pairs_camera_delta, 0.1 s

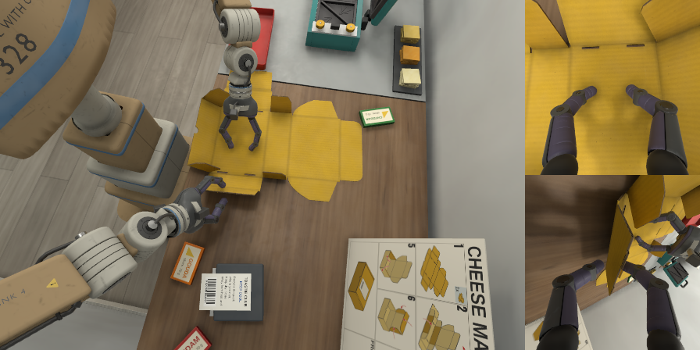R -99 46 642, 44 -24 87, -6 -97 -25, 24, tips 0 -21 146, 0 20 147. L -65 -89 779, -5 82 58, -99 -10 6, 44, tips 0 28 147, 0 -32 148. Base. Camera 724, -2 -33 -94

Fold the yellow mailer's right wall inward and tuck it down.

R: position x=-1 y=+0 z=+0 grip=+1 index index_x=+0 index_y=+0 index_z=+0 | L: position x=-1 y=+0 z=+2 rotation rx=+0.2 ry=+0.0 rz=+0.2 grip=+4 thumb thumb_x=+0 thumb_y=+1 thumb_z=+0 index index_x=+0 index_y=-2 index_z=+0 | base forward=+0 left=+0 turn_left=+0.0
